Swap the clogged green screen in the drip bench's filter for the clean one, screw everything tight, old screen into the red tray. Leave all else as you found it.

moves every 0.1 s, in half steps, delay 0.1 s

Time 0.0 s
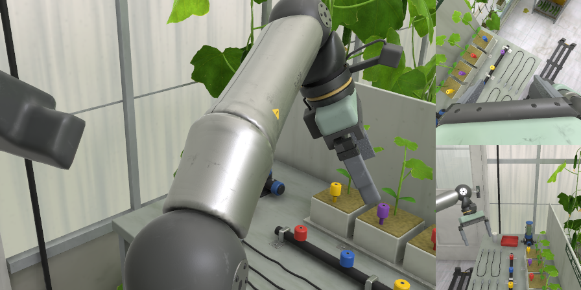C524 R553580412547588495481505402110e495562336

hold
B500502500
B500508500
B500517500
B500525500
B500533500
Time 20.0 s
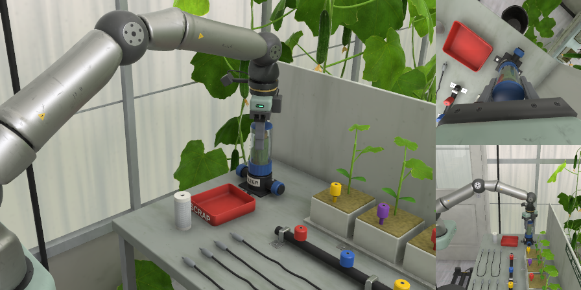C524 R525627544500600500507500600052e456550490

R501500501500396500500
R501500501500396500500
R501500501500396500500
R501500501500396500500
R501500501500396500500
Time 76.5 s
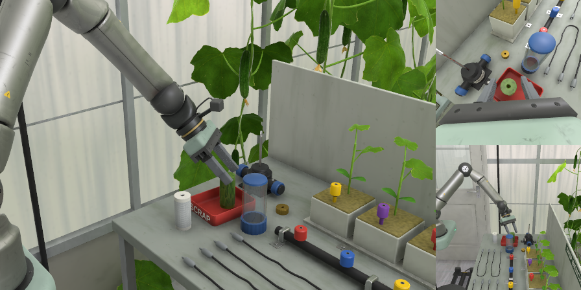C524 R508635520563576485477500403054e422527488

R456458471499504501500
R440482456499506501500
R428500442500506500500
R421508438500508500500
R424510441500508500500
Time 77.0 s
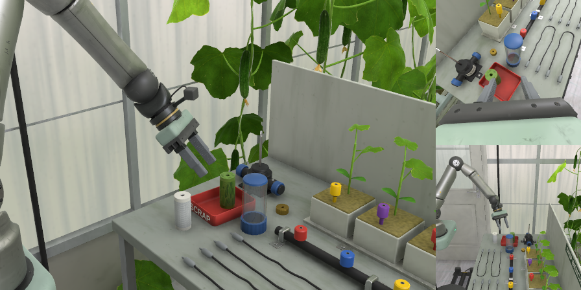C524 R492627508562577483473500404054e413517477

R447508454499506499500
R467506471
R481504485499502501500
R490502493
R496500496
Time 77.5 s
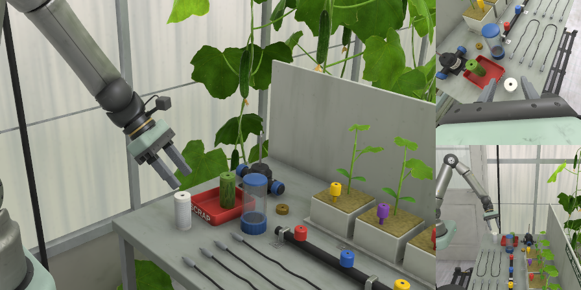C524 R481629499562576480469500405054e406513472

R499500499500502500500
hold
hold
R506524494
R511550491e495530548
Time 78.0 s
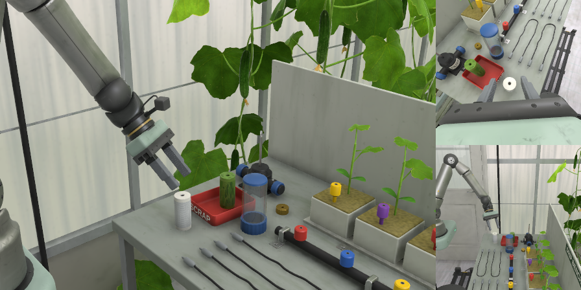C524 R481629499561576480469500405054e406512472

R517564491
R517566494
R514554494
R507536498
R501516499
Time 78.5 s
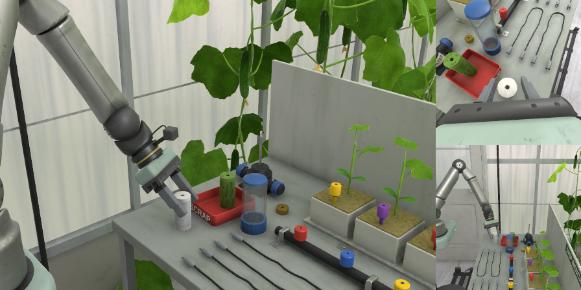C524 R485645497561576479468500405054e405523486

R500504500
hold
hold
R500500500500500500478
hold
hold
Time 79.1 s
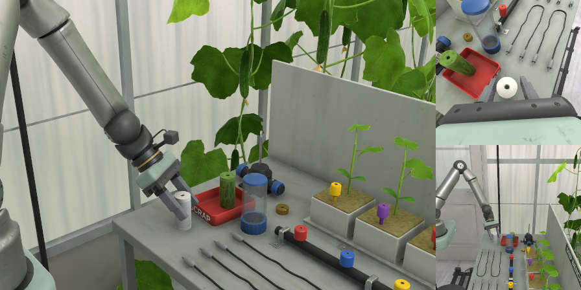C524 R485646497561576480469500405037e405525488

R500500500500500500496
R500488500
R500466500
R500438500
R500412500500498500500
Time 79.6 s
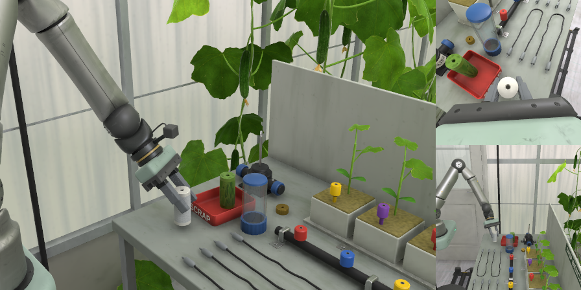C524 R485641497561576480469500405035e406522485

R501396501
R504392504500498500500
R514394514500498500500
R527400526500496500500
R545414543500494500500
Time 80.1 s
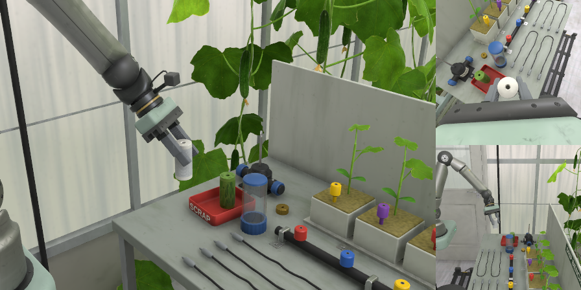C524 R487613499562577481471500404035e408507461

R559434560500492500500
R569456572499492499500e518520545
R574476576499492499500e524530562
R578490580500490500500e535536564
R579498579501490499500
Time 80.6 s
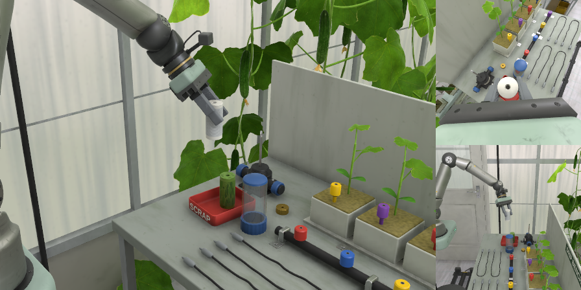C524 R504599517562577485478499403035e414509465

R579500579501490499500
R578502580501490499500
R575504575501490499500
R564506564501492499500
R545514546501494499500
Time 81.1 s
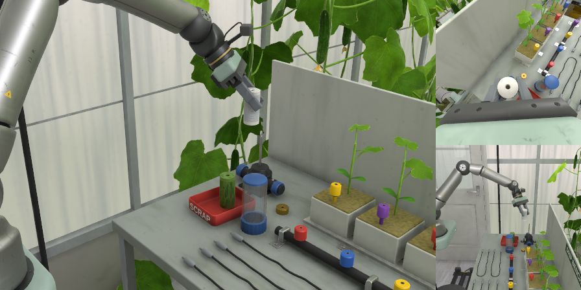C524 R525600538563577490486499401035e428522481

R525528526
R510526513
R504514504
hold
hold
